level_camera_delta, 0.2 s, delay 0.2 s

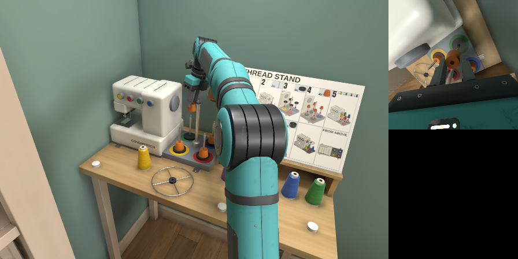R 9 429 934, -18 98 1, 69 12 72, 29. Base. Camera 632, 2 51 86, 100 -4 0

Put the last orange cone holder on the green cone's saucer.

R498521502500500500496 B500500500
